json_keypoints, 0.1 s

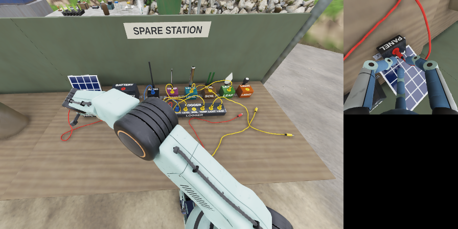R 480 658 89, 49 50 -71, 51 50 70, 23, tips 0 -18 147, 17 11 147, -17 10 147. Base. Head -3 54. Camera 57 207 581, 58 -3 -81, -5 -100 0
{"arm": {"points": [421.3, 597.5, 174.9, 468.6, 647.3, 74.2, 490.7, 668.9, 104.5], "thumb": [0.0, -18.4, 146.5], "index": [17.5, 10.6, 146.9], "middle": [-17.2, 10.2, 146.9]}, "base": [0.0, 0.0, 0.000], "head": [-0.050, 0.949]}

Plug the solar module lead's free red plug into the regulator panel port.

{"arm": {"points": [402.2, 579.3, 204.9, 451.3, 621.1, 101.6, 469.5, 645.6, 128.1], "thumb": [0.0, -17.8, 146.3], "index": [16.1, 9.3, 147.4], "middle": [-16.0, 8.5, 146.7]}, "head": [-0.052, 0.947]}
